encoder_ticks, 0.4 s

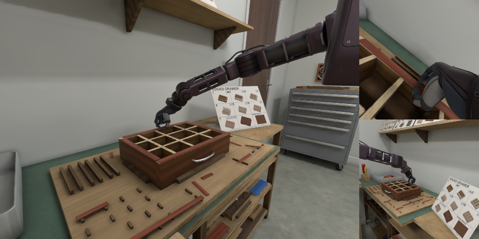R joints 75 5 -108 49 62 -35 63, 645 46 96, -2 18 -98, 99 11 0, 6, tips 16 26 91, 15 52 92, 6 37 53, -8 33 49, -18 35 44. Torso joints 732. Base. Camera 73 471 322, 71 -66 -25, -68 -73 0
2905,2103,818,2608,2753,1655,2765,6,16,26,91,15,52,92,6,37,53,-8,33,49,-18,35,44,732,0,0,2048

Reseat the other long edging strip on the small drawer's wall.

2904,2104,820,2604,2771,1665,2729,0,16,40,83,19,35,82,5,37,53,-8,35,47,-18,35,43,732,0,0,2048
